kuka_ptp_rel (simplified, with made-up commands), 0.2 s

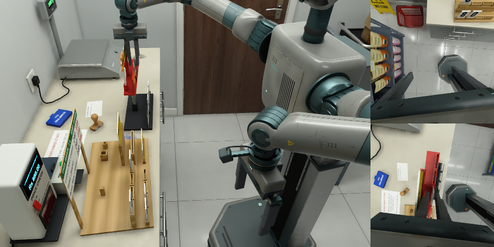R joints 112 65 -103 102 -81 96 -41, 557 -451 285, -1 -3 -100, -98 22 0, 20. L joints -19 122 23 138 112 -69 55, 385 353 285, 0 0 -100, 0 -100 0, 128. Torso joints 822. Base. Camera 674 746 937, -22 -73 -64, -96 27 1

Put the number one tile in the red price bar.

R: PTP_REL {A1 0.02, A2 0.02, A3 0.01, A4 0.06, A5 0.00, A6 0.01, A7 0.04}
L: PTP_REL {A1 0.05, A2 -0.04, A3 -0.03, A4 0.03, A5 -0.01, A6 -0.02, A7 0.01}
